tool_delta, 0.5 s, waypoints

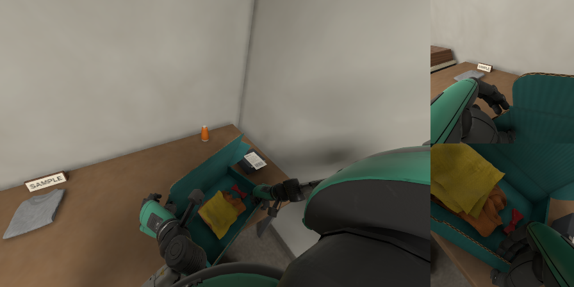R 199 640 301, 10 99 -9, -70 13 70, 19, tips 15 30 124, 21 64 125, 4 64 125, -12 64 122, -27 67 110. L -161 443 220, -8 75 66, 94 27 -20, 31, tips 15 -24 125, 23 -69 125, 6 -70 125, -10 -40 66, -22 -39 60. Base. Head -26 41. Camera 689, 0 66 75, 100 0 0

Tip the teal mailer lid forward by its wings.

R500500500500500500484t500507500i500491500m500490500r500490500l500489500 L500500500500500500499t500499500i500500500m500501499r500500500l500500500 B500500500
